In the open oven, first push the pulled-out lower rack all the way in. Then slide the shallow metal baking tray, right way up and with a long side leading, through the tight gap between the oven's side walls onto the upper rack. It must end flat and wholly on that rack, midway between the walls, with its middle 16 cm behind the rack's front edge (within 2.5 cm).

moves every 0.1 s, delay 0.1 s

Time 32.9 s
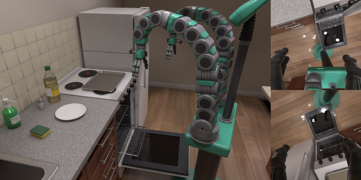C528 R574623647500600500447500415126t500425646i512574647m488574647e623542609 L509619551500600500553500585126t500575645i512426647m488426647e562543518

hold
L500506503
L500515506500499500500
L500526511501498500500
L501536515501497500500
L502545517501496500500
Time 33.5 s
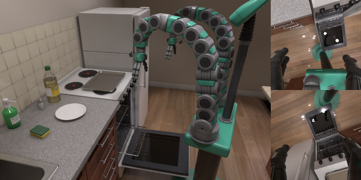C528 R574623647500600500447500415126t500425646i512574647m488574647e623542609 L509626554500600501552499586126t500575645i512426647m488426647e561544520

L501549520501496501500
L502552520502496501500
L502552521502496501500
L502552521502495501500
L501552521502495501500
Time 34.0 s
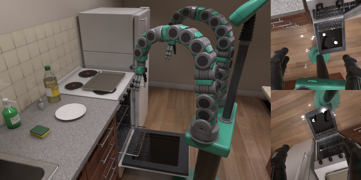C528 R574624647500600500447500415126t500425646i512574647m488574647e623542609 L509653564500600502546498589126t500575645i512426647m488426647e557554530

L501552521502496501500
L502553521502496500500
L502552521502496501500
L501551521502496501500e485528522
L502553521502496501500
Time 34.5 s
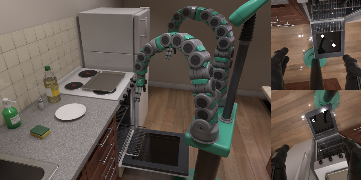C528 R574624647500600500447500415126t500425646i512574647m488574647e623542609 L510682576500600504538497592126t500575645i512426647m488426647e548570546

L502553522502495501500
L503553520502496501500
L504554519503497501500
L504553518504499502500
L507554515503500502500
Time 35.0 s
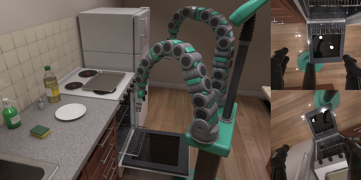C528 R574624647500600500447500415126t500425646i512574647m488574647e623542609 L511707586499600506532494594126t500575645i512426647m488426647e542585557

L509554513504502503500
L510554511504503503500
L512555509504504503500
L512555510505504503500
L512555510505504503500
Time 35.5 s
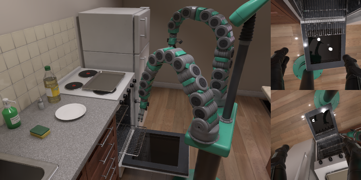C528 R574624647500600500447500415126t500425646i512574647m488574647e623542609 L517738592496599512538490592126t500575645i512426647m488426647e534610568

L512554510505504503500
L512555509504505503500
L512555509505504503500
L512555509505504503500
L512555509505504503500
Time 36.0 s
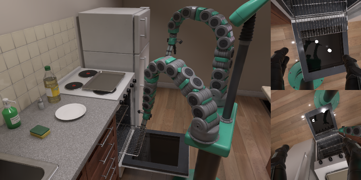C528 R574624647500600500447500415126t500425646i512574647m488574647e623542609 L522764597494598518544486589126t500575645i512426647m488426647e529630573

L512555509504505503500
L512554510505505503500e498557505
L511555510505504503500e502558503
L512555510505504502500e506559499
L509556507505504503500e512559501
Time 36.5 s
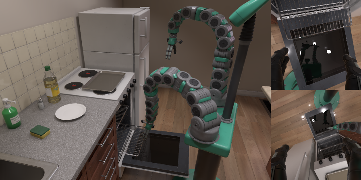C528 R574624647500600500447500415126t500425646i512574647m488574647e623542609 L529795603492596526552482583126t500575645i512426647m488426647e528665577

L506556504505505504500e516558507
L505555502506505504500
L504554500507505504500
L502549499506505504500
L501542499506505503500
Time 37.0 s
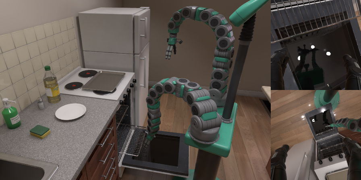C528 R574624647500600500447500415126t500425646i512574647m488574647e623542609 L531822604490593535560478577126t500575645i512426647m488426647e535694581

L500534498505504503500
L499526498504503503500
L499515500503502502500
L500507499
hold
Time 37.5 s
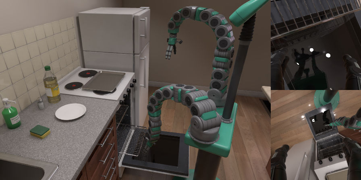C528 R574624647500600500447500415126t500425646i512574647m488574647e623542609 L531834603489591540565476572126t500575645i512426647m488426647e536708580

hold
L498500501
L491500502501500501500
L481500504502501502500
L471501506502501502500
